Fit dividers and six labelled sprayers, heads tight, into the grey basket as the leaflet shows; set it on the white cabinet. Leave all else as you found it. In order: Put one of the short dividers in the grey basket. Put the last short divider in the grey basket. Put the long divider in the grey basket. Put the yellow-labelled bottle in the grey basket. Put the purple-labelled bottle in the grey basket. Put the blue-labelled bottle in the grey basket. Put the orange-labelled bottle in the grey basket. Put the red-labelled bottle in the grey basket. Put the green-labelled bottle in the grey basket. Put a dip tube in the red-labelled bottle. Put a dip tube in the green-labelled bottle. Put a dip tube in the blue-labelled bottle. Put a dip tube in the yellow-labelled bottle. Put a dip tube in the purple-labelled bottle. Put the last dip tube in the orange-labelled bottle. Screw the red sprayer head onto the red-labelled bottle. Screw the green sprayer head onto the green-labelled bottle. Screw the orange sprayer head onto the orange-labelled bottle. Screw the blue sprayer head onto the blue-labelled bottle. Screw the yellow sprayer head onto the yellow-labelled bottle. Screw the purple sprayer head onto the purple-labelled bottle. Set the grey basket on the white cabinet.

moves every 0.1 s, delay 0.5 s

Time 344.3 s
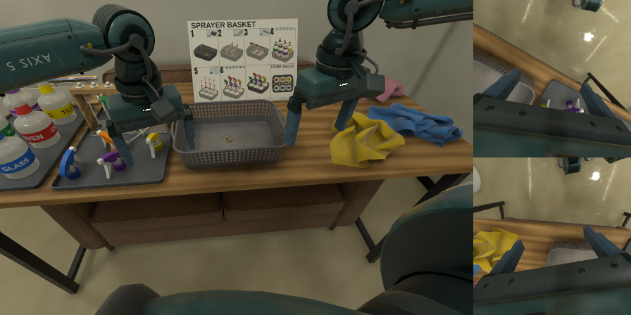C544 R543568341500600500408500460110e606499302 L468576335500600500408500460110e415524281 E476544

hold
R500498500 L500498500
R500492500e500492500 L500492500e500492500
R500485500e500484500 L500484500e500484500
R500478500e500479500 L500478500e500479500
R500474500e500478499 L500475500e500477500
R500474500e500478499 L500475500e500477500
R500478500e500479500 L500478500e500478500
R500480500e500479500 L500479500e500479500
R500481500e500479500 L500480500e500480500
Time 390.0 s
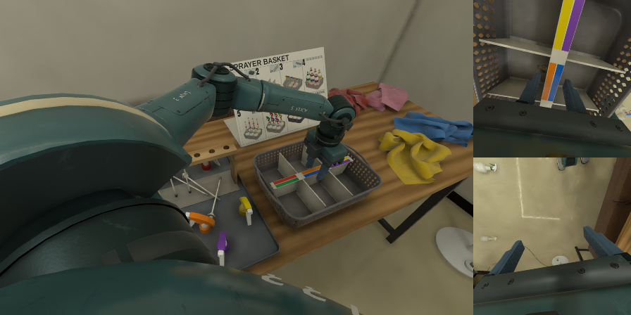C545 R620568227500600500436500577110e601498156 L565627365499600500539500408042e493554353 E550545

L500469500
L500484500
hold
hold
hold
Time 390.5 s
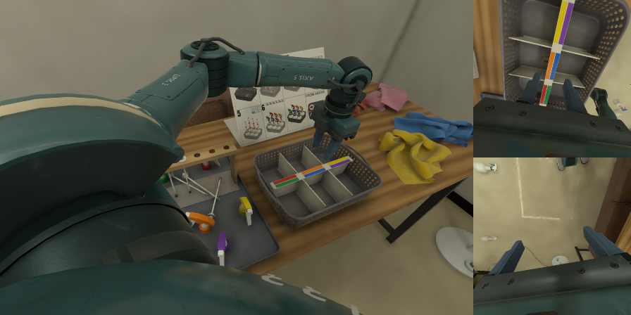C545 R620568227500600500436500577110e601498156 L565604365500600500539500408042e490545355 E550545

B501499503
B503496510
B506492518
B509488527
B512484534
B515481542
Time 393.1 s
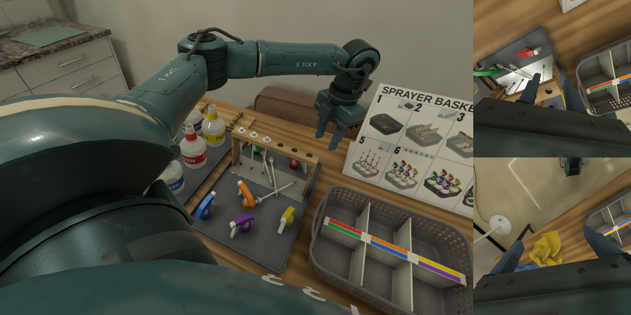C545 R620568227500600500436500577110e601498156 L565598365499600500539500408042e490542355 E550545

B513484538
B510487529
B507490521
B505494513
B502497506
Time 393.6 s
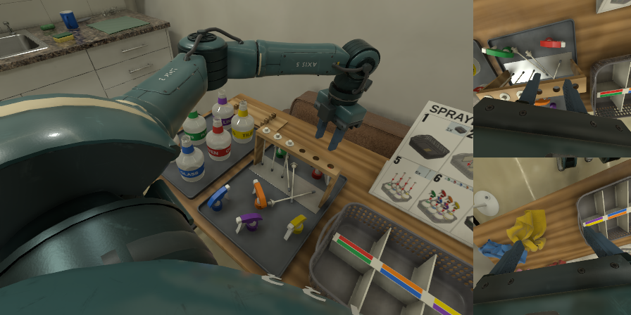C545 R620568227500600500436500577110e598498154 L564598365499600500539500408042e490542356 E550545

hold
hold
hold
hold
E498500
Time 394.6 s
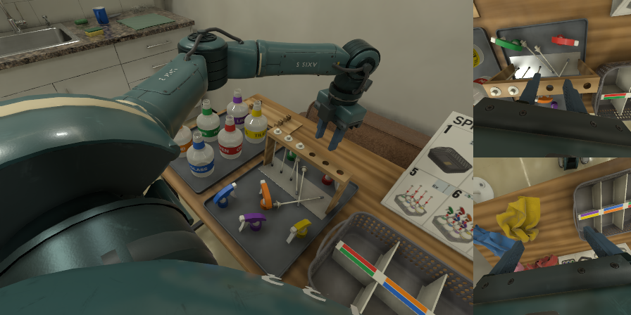C545 R620568227500600500436500577110e601498156 L564598365499600500539500408042e490542355 E550545

E408508
E439505
hold
hold
hold
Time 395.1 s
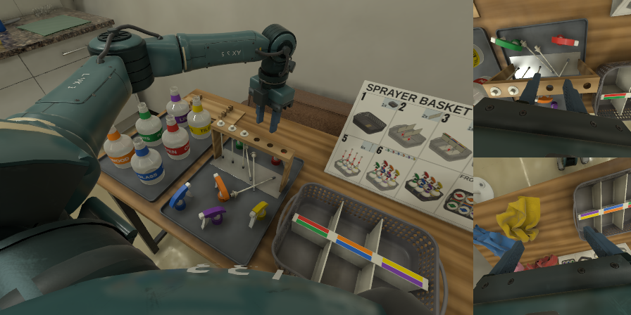C547 R615568266500600500414500551110e621498192 L517598377499600500567500426042e450541344 E531547

hold
hold
hold
L491492504499504500504
L480484508499510501500
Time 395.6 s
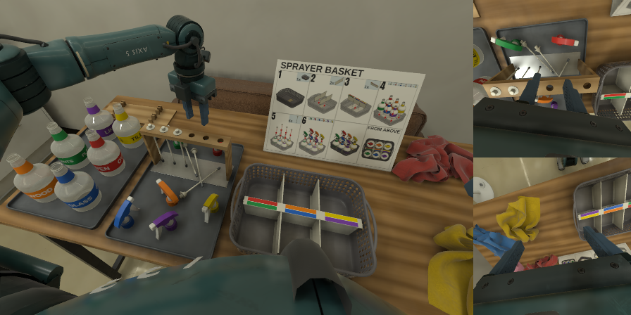C548 R603567294500600500404500526110e628497225 L478597376499600500585500447042e422541325 E515548

L468484512498523502500
L459490514497535503500
L455494516496541505500
L455497517497542506500
L457499517498543506500
L457500517499543506500
L456500517499542506500
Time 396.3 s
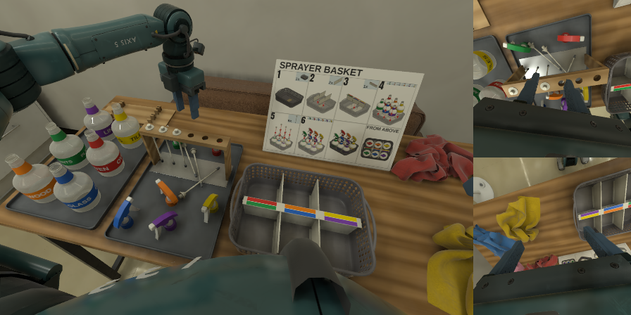C548 R602567294500600500403500526110e628497225 L468592380497600498569500428046e419538324 E515548

L456500518500542506500
L457500519501543505500
L458501519502543505500
L457503519503542505500
L459505518504539504500
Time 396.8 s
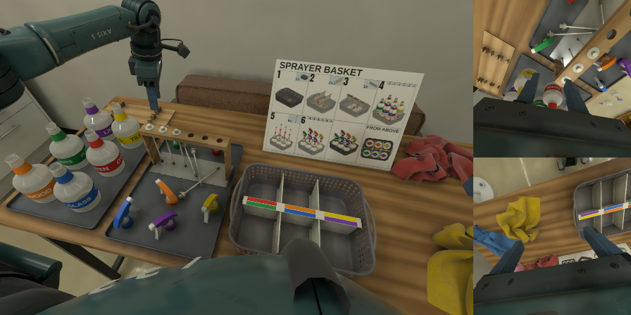C548 R602567294500600500403500526110e628497225 L444591389485599501498501400046e415537322 E515548

L466508515503527503500
L475510511502514502500
L488508506501506501500
hold
L500500500500500500500
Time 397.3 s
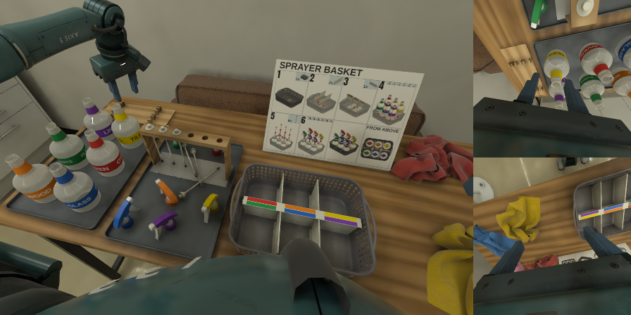C548 R602567294500600500403500526110e628497225 L423592398483597516433500425046e408537318 E515548

hold
hold
L497513500
L494525501
L495529500
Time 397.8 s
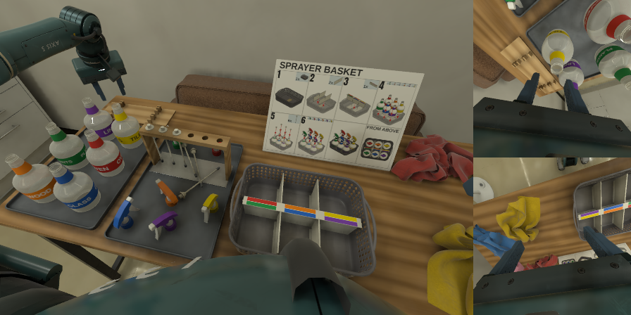C548 R602567294500600500403500526110e628497225 L411595403485596524416500446046e405539316 E515548

L499524500500500500473
L500514500
L500504500
hold
hold
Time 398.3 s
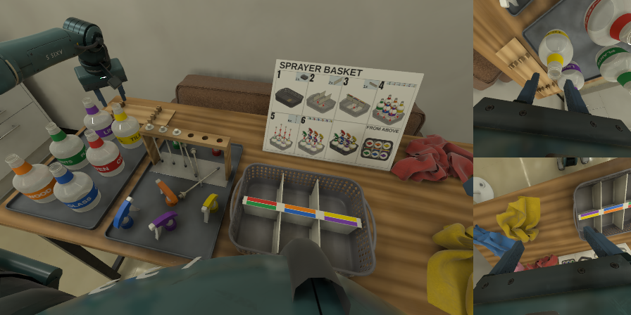C548 R602567294500600500403500526110e628497225 L410602403485596523416500446046e406541316 E515548

hold
L500497500
L500486500
L501472500500501500500
L503456500500504500500
L506445500500507500500
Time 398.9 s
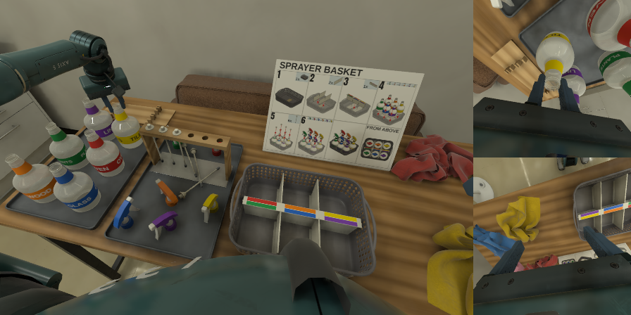C548 R602567294500600500403500526110e628497225 L410607403485596524416500446025e406544316 E515548

L512441499500510500500
L519442499499513500500e503476499
L530448497499514500500e506476501
L540456495500514500500
L551471493500515500500
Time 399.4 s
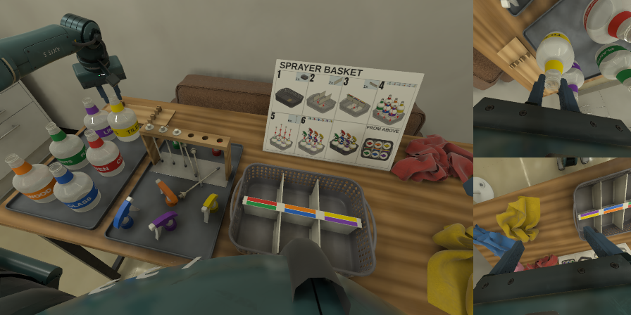C548 R602567294500600500403500526110e628497225 L411592403486596524414500450025e405537315 E515548

L558484491500515500500
L562494488500514499500
L562499487500514499500
L562501485499515500500
L561501484499514500500
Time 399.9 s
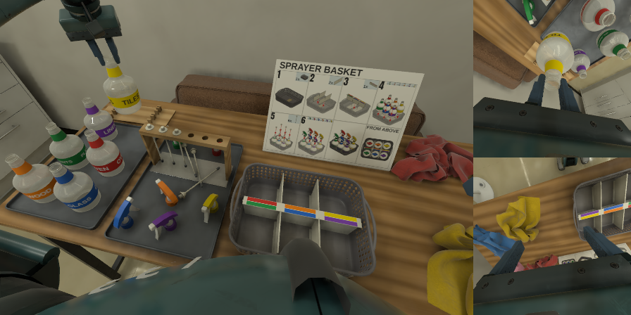C548 R602567294500600500403500526110e628497225 L426565401492596527404500473025e408527316 E515548

L562500482500514499500
L561499481500513499500
L560499480500509500500
L559500479500504500500
L558500478500502500500e532493509
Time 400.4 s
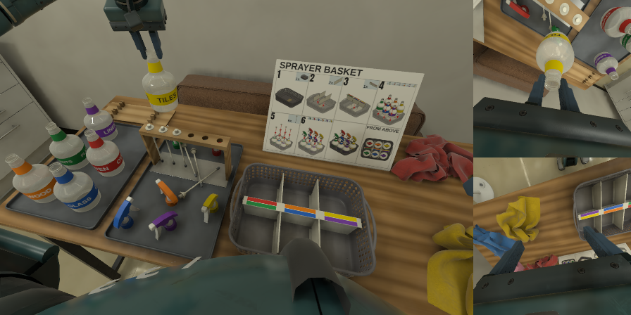C548 R602567294500600500403500526110e628497225 L459562394500596528400500500025e415526321 E515548

L557500477e535492508
L556501475
L556502474
L556502473500500499500
L556502472
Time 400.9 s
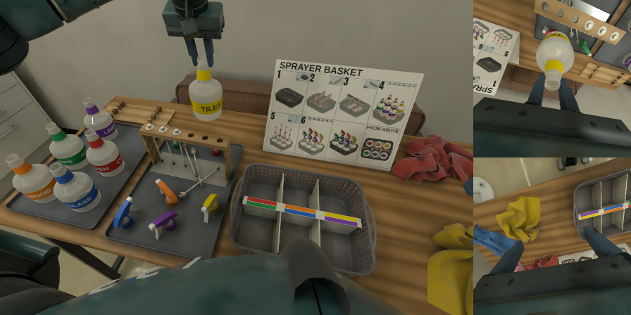C548 R602567294500600500403500526110e628497225 L489562384504596527401500516025e427525325 E515548

L554503470
L553504469
L553506468
L553508467
L552510466
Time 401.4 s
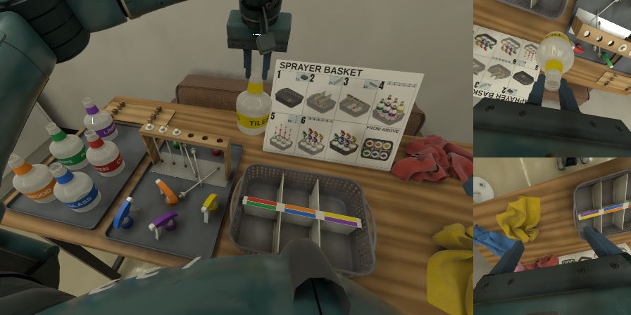C548 R602567294500600500403500526110e628497225 L523563369505596527401500516025e452522329 E515548

L550513466
L547519466
L543524469
L530526478
L516525487
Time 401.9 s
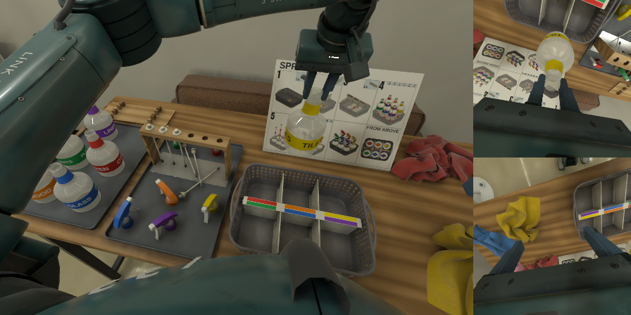C548 R602567294500600500403500526110e628497225 L552567351505596527401500516025e477522324 E515548

L506516495
hold
hold
hold
hold
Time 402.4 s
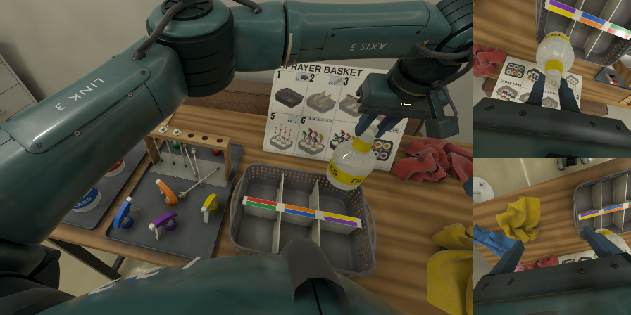C548 R602567294500600500403500526110e628497225 L572577336504596527401500516025e494527316 E515548

hold
L499500500
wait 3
L499508499
L498517498
L499520499
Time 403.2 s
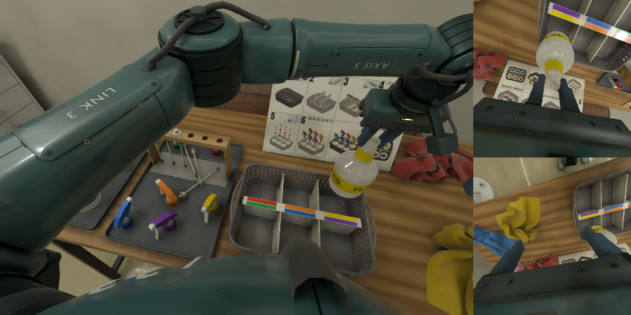C548 R602567294500600500403500526110e628497225 L574581335505596527401500517025e496529316 E515548

L500519499
L500520499
L500521499
L500526500
L500529500
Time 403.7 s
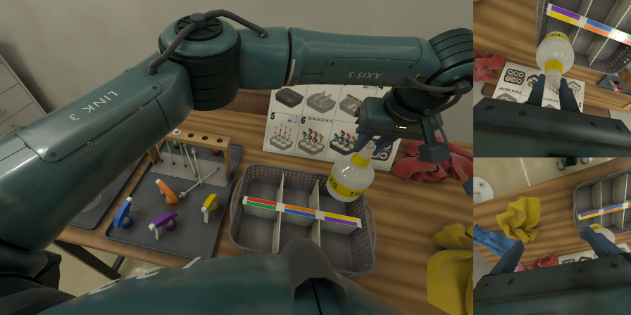C548 R602567294500600500403500526110e628497225 L573586335505596527401500517025e495531316 E515548

L499527500
L499522500
L500516500
L500512499
L500506500
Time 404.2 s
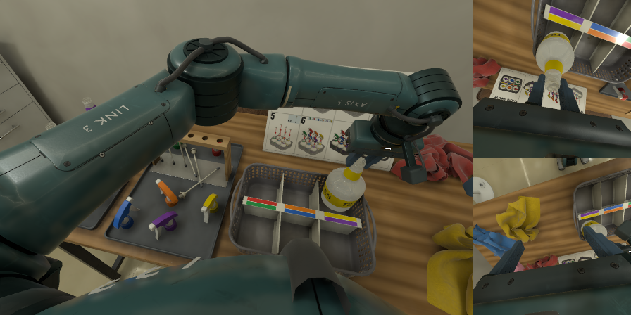C548 R602567294500600500403500526110e628497225 L573600335505596527401500516025e496538317 E515548

hold
hold
L500501501500500500521
hold
hold
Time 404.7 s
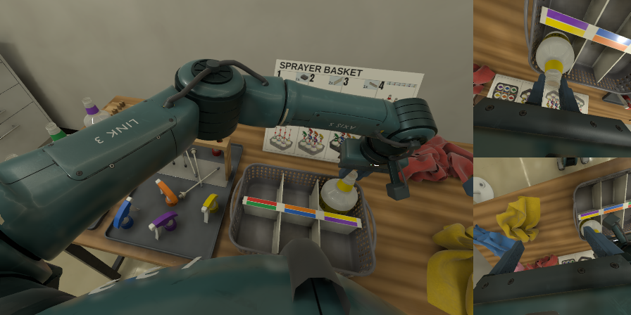C548 R602567294500600500403500526110e628497225 L573608334505596527401500516025e496542316 E515548

hold
hold
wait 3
L500498500
L500488500
L500477500
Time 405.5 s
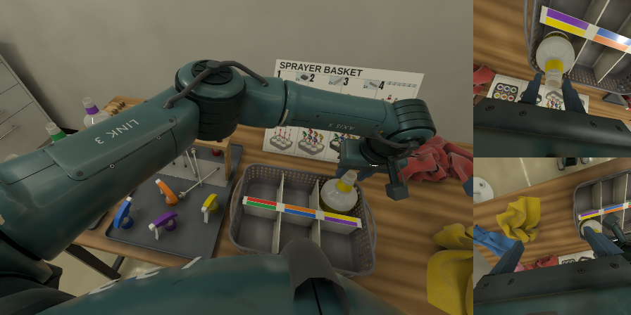C548 R602567294500600500403500526110e628497225 L573608335505596527401501516046e496543316 E515548

L497475502
L492480505
L479488515500498500500
L465495525501497500500
L454498532501495500500
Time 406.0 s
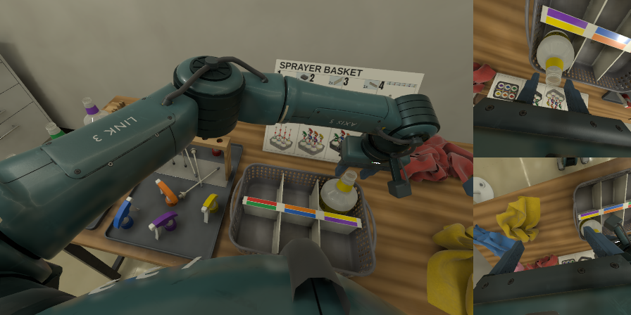C548 R602567294500600500403500526110e628497225 L573603335505596527401501516046e495540317 E515548

L449499534502493500500
L448500534502492500500
L447500533502491501500
L446499532502491501500
L446499531503491500500
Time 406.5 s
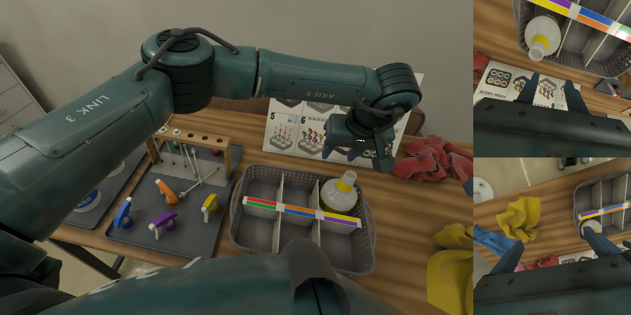C548 R602567294500600500403500526110e628497225 L559597344504596529401501512046e482535324 E515548

L446500530503491500500
L444500530502490501500
L444499529502490501500
L444499528502491501500
L443499527503491501500
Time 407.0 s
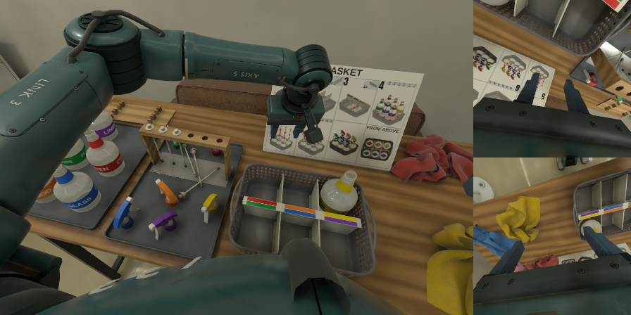C548 R602567294500600500403500526110e628497225 L533596361500594533400500498046e462534330 E515548

L443499526503490501500
L444499524502490501500
L442499524502491501500
L441499523503491501500
L441499522503490501500
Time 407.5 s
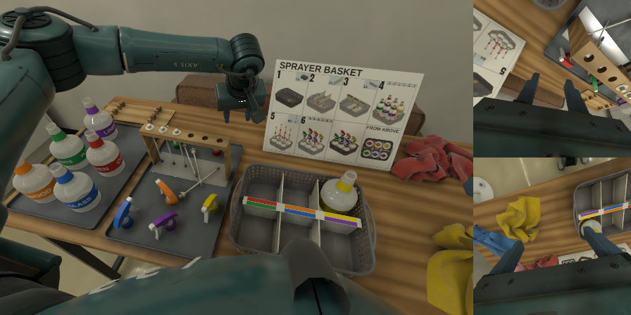C548 R602567294500600500403500526110e628497225 L499596378492593537402500478046e435533329 E515548

L441500521502490501500
L441500520502491502500
L440499519502491502500
L440499518503491502500
L440499518503491502500
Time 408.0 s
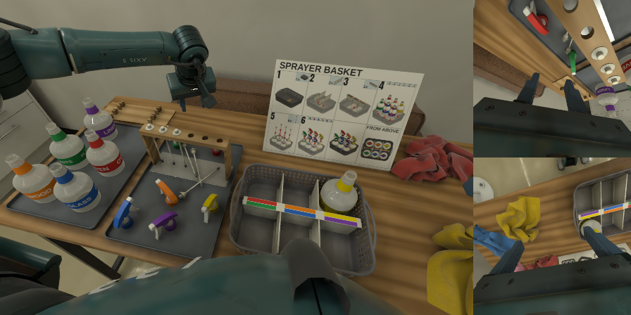C548 R602567294500600500403500526110e628497225 L471595390485591539407500463046e421533324 E515548

L439499517502491502500
L439499515502491501500e491499494
L440499514502492501500
L440498513502494502500
L440499512501495501500
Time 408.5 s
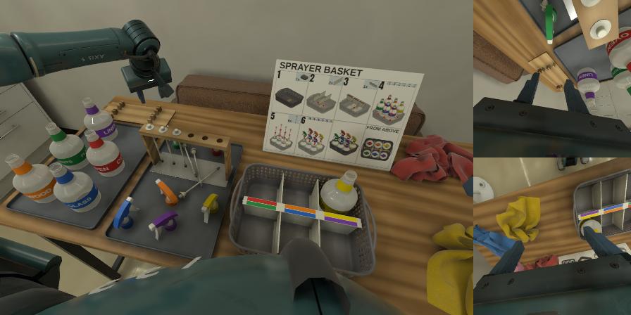C548 R602567294500600500403500526110e628497225 L435595401475588539416500446046e408535318 E515548

L441499512501497501500
L444499510
L456500507
L471502505
L486501503
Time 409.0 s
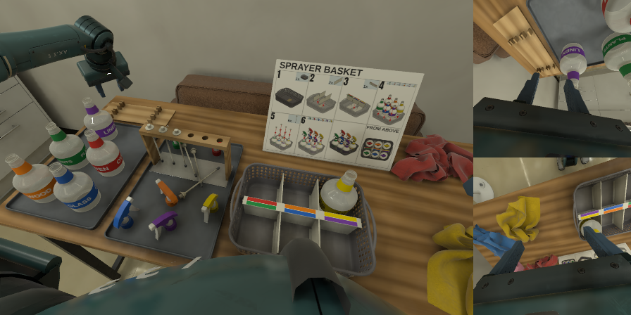C548 R602567294500600500403500526110e628497225 L402594409468587537424500435046e405536315 E515548

hold
hold
L500500500
hold
L500507501
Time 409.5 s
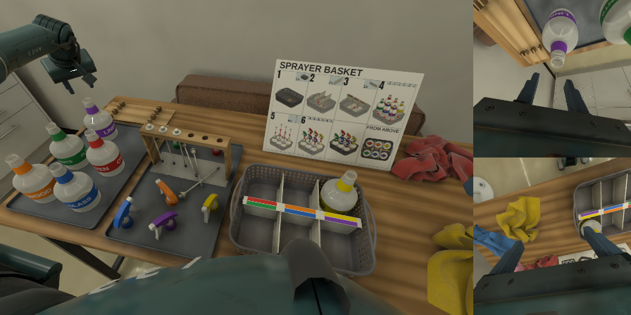C548 R602567294500600500403500526110e628497225 L381595412467587537425500434046e408539317 E515548

L499519501
L500526501
L499526500
L500518500500500500473
L500508500
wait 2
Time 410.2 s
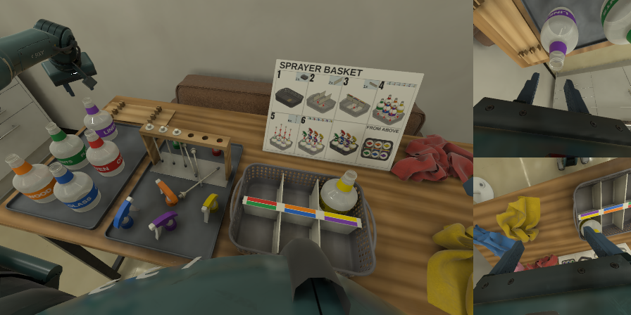C548 R602567294500600500403500526110e628497225 L381600413467587538425500434046e410543318 E515548

hold
hold
L500493500
L500480500
L503464498500501500500
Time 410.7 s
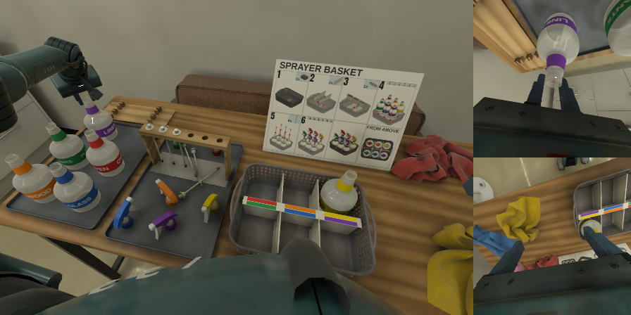C548 R602567294500600500403500526110e628497225 L381606413467587538425500434024e411545319 E515548

L509451495500503500500
L517446491500506500500
L526448487500509499500
L534454482500511499500
L541461478499512500500
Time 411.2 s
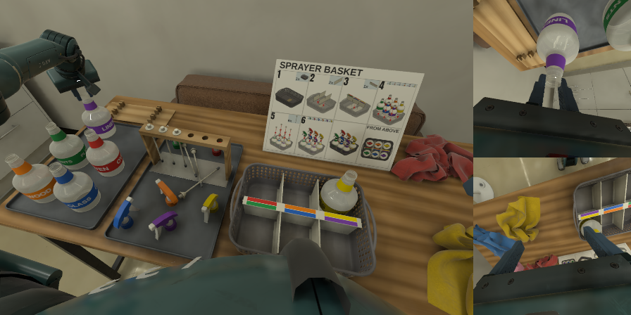C548 R602567294500600500403500526110e628497225 L382598413467586538424500435024e408541317 E515548

L547467475499512500500
L551473474500511499500e489490487
L553480472500511499500
L554484470499512500500
L555488470499512500500
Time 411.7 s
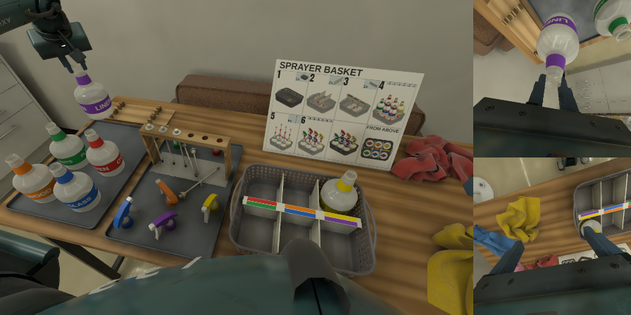C548 R602567294500600500403500526110e628497225 L397572404474586543414500449024e396530307 E515548

L556491470499512499500
L557494470499512499500
L557495470499512499500e506492505
L557498470499511499500e509490508
L557499469500512500500
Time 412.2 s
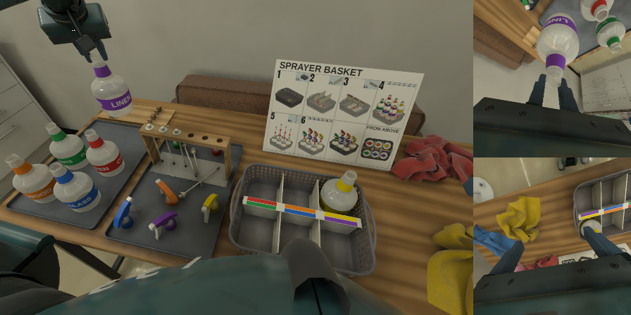C548 R602567294500600500403500526110e628497225 L425560389483586548405499468024e392527301 E515548

L556501469500511500500
L556502469499510500500
L555502469499508499500
L555502469499505499500e530486520
L554503469e538484522
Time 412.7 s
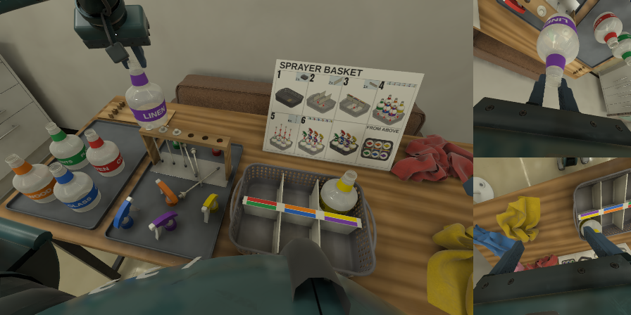C548 R602567294500600500403500526110e628497225 L455558372494586550401500489024e395523305 E515548

L554503469500501500500e544484522
L554504469
L553504470
L554504470
L554505469
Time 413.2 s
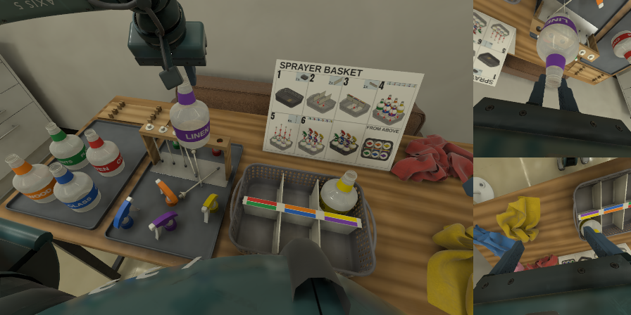C548 R602567294500600500403500526110e628497225 L485559355500587550400500501024e410517315 E515548

L553506469
L554506469e562493500
L554507470
L553509470
L553511470
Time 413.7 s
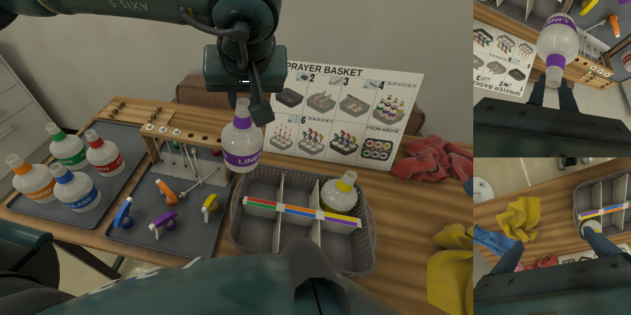C548 R602567294500600500403500526110e628497225 L511561340500587550400500501024e433512324 E515548

L552513470
L551517470
L549522472
L540526477
L525527486
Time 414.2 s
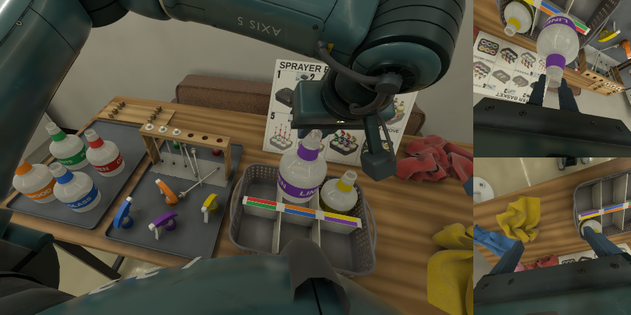C548 R602567294500600500403500526110e628497225 L543566322500587550400499501024e473510322 E515548

L512520494
L504510499
L501502500
hold
hold
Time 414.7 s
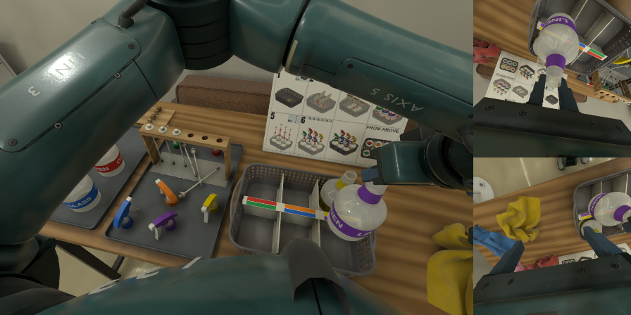C548 R602567294500600500403500526110e628497225 L565578308500587550400500501024e497517312 E515548

L495506496
L491513492
L492517492
L495518495
L498519497
L499520499
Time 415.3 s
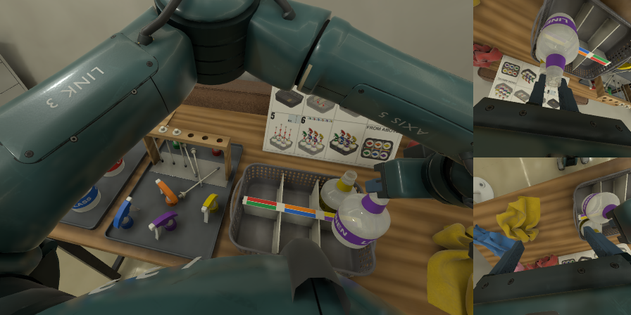C548 R602567294500600500403500526110e628497225 L567581308501587550400500502024e498519311 E515548

L500525500
L500530500
L500529500
L499524500e504518500
L499517500e501519502
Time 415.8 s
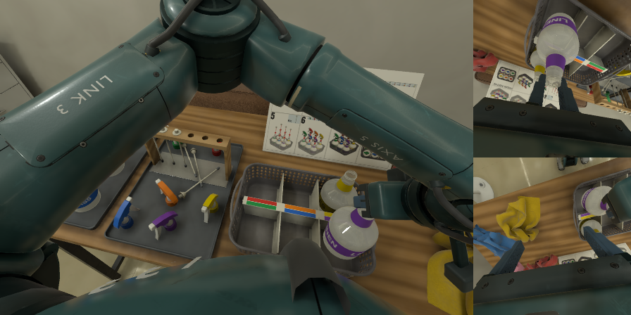C548 R602567294500600500403500526110e628497225 L564591305501587550400500502024e499523312 E515548

L500512500e501516501
L500506500e501508500
Le499503501
hold
L500501500
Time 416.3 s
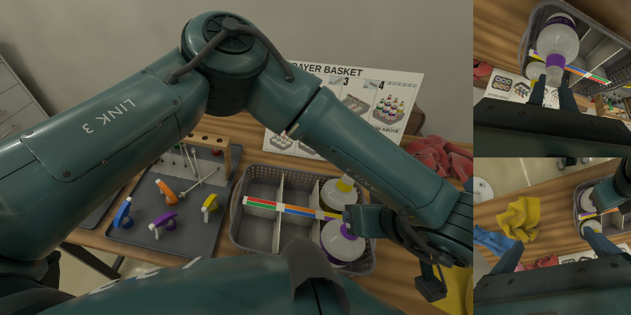C548 R602567294500600500403500526110e628497225 L563605305501587550400500502024e501532312 E515548

L500501500500500501522
hold
hold
hold
hold
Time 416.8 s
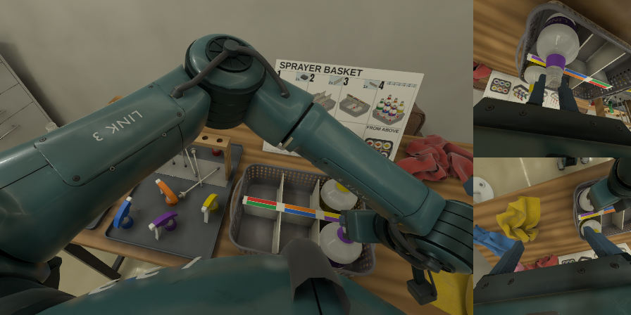C548 R602567294500600500403500526110e628497225 L564607305501587550400500502024e501535313 E515548

hold
L500498500
L500489500
L499481501
L491484505
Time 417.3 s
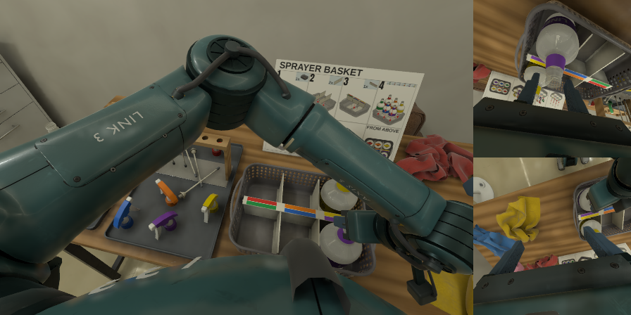C548 R602567294500600500403500526110e628497225 L563607305500587550400499502046e501535312 E515548

L481492510500499500500
L466496518499497500500
L453498523497495500500
L444498525495492500500
L442498524494490500500
L442498523493488500500
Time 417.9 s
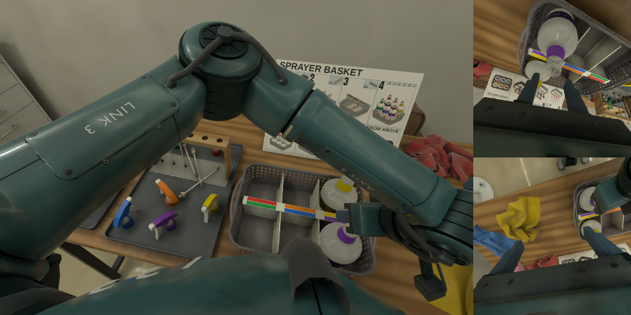C548 R602567294500600500403500526110e628497225 L561601306500587550400499501046e497530315 E515548

L442499522493488499500
L441499520493488499500
L440498519493488499500
L440498518494488499500
L440498516494488499500
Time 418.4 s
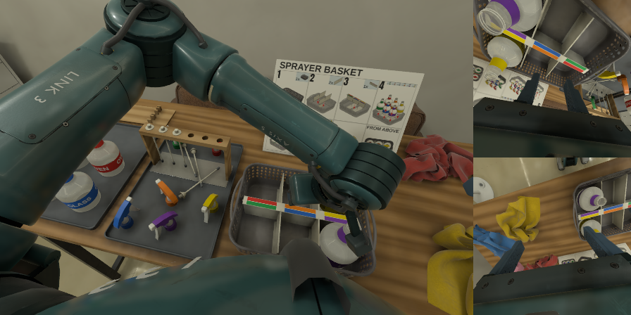C548 R602567294500600500403500526110e628497225 L534599319495590543401500488046e469527328 E515548

L440498515494488498500
L439498514494488498500
L439498512494488498500
L439498511494488497500
L439498510494488497500
